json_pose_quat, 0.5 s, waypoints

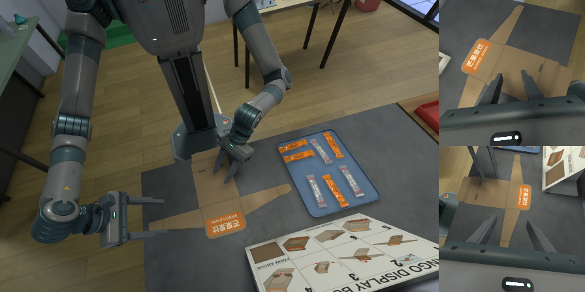R 742 -176 156, -4 58 -82, 100 1 -4, 80. L 622 40 64, 29 -49 -82, -86 -50 0, 50. Base. Camera 929 30 763, -53 4 -85, 25 96 -11
{"right": {"position": [0.742, -0.176, 0.156], "rotation": [0.229, -0.676, -0.671, -0.199], "gripper": 0.080}, "left": {"position": [0.622, 0.040, 0.064], "rotation": [0.149, 0.827, -0.476, 0.259], "gripper": 0.050}, "base": [0.000, 0.000, 0.000]}

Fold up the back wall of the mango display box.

{"right": {"position": [0.741, -0.175, 0.157]}, "left": {"position": [0.620, 0.017, 0.029], "rotation": [0.150, 0.825, -0.480, 0.258]}}
